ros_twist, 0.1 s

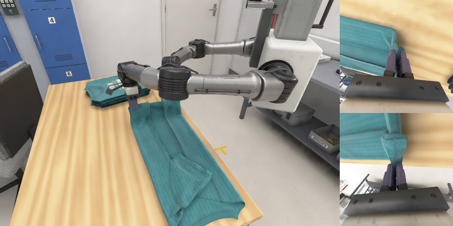R 452 112 103, -18 23 -96, 58 -76 -29, 6. L 622 243 104, -12 16 -98, 59 -78 -19, 8. Base. Camera 228 943 622, 23 -78 -58, -96 -29 0

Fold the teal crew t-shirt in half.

right_twist: {linear: {x: -0.034, y: 0.050, z: 0.067}, angular: {x: 0.17, y: 0.11, z: 0.00}}
right_gripper: {position: 0.000}
left_twist: {linear: {x: -0.036, y: 0.051, z: 0.073}, angular: {x: 0.00, y: 0.00, z: 0.00}}
left_gripper: {position: 0.006}
cmd_vel: {linear: {x: 0.000, y: 0.000}, angular: {z: 0.00}}
